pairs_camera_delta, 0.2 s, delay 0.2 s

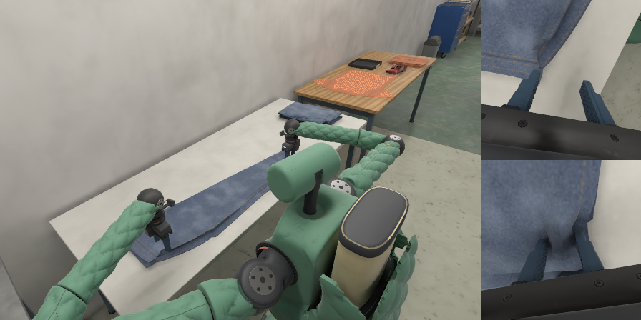R 291 -6 1667, 4 82 56, 72 -42 56, 40. L -292 310 1065, 4 83 56, 74 35 -57, 57. Base. Camera 955, -5 -83 -56

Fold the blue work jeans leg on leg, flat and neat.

R: position x=-2 y=+3 z=+0 rotation rx=-0.2 ry=+0.0 rz=+0.0 grip=-4 | L: position x=+0 y=+0 z=+0
